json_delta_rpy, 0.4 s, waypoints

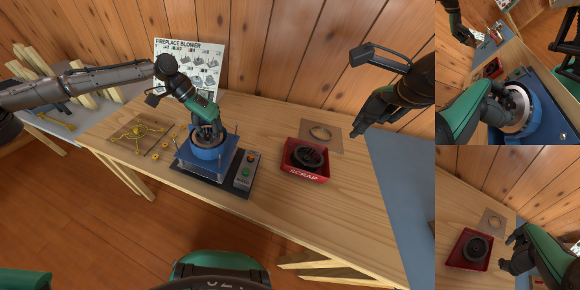R 442 -324 228, 0 0 -100, 82 -57 0, 20, tips 15 23 125, 15 71 126, 6 43 74, -10 40 66, -21 39 60. L 481 66 138, 1 0 -100, 23 97 0, 16, tips 17 -32 124, 24 -64 125, 6 -62 125, -10 -41 63, -21 -40 56. Base. Head 4 41. Camera 144 6 480, 65 5 -75, 7 -100 -1

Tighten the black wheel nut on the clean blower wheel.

{"right": {"position": {"x": -0.4, "y": -0.1, "z": 0.2}, "thumb": {"thumb_x": 0.2, "thumb_y": -0.7, "thumb_z": 0.0}, "index": {"index_x": -0.1, "index_y": -0.3, "index_z": 0.0}, "middle": {"middle_x": 0.0, "middle_y": 0.1, "middle_z": 0.7}, "ring": {"ring_x": 0.0, "ring_y": 0.1, "ring_z": 0.1}, "little": {"little_x": 0.2, "little_y": 0.0, "little_z": 0.0}}, "left": {"position": {"x": -0.8, "y": -1.0, "z": 0.7}, "rotation": {"roll": 0.3, "pitch": 0.0, "yaw": -10.5}, "grip": 0.01, "thumb": {"thumb_x": 2.3, "thumb_y": -27.5, "thumb_z": -11.6}, "index": {"index_x": -2.1, "index_y": 15.5, "index_z": -5.2}, "middle": {"middle_x": 0.2, "middle_y": 13.7, "middle_z": -5.8}, "ring": {"ring_x": 0.0, "ring_y": 0.0, "ring_z": -4.0}, "little": {"little_x": 0.0, "little_y": 0.0, "little_z": -2.0}}, "base": {"forward": 0.1, "left": -0.1, "turn_left": 0.0}}
